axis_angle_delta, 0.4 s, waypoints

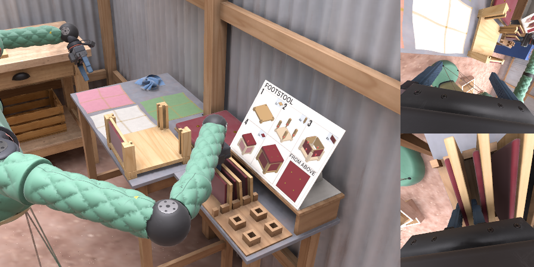R 768 -311 98, 1 0 -100, 100 -1 1, 21. L 550 437 251, 13 -64 -76, -1 -77 64, 110. Base. Camera 69 -1431 1103, 42 74 -53, 87 -49 1

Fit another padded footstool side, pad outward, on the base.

right position: -0.3 1.5 16.1; rotation: -0.02 0.08 -1.00 3.1; gripper: 0.0
left position: 0.0 0.0 0.0
base: 0.0 0.0 0.0
